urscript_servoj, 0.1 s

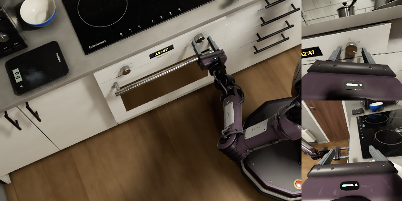R joints -6 129 -40 127 38 21 -84, 457 -265 1021, 61 70 -37, 73 -68 -8, 110. L joints 41 24 -101 83 43 -3 -144, 521 -108 818, 70 -71 0, -69 -68 -26, 65. Torso joints 685. Camera 229 803 2500, 22 -32 -92, -93 -36 -9
servoj([-0.1118, 2.2550, -0.6947, 2.2253, 0.6701, 0.3645, -1.4738]) # right
rq_move(0) # right
servoj([0.7211, 0.4129, -1.7546, 1.4519, 0.7433, -0.0521, -2.5206]) # left
rq_move(105) # left
set_torso([0.685])

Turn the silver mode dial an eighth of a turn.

servoj([-0.1155, 2.2519, -0.6933, 2.2241, 0.6693, 0.3632, -1.4769]) # right
servoj([0.7479, 0.5084, -1.7827, 1.5409, 0.7335, -0.0805, -2.5043]) # left
set_torso([0.686])
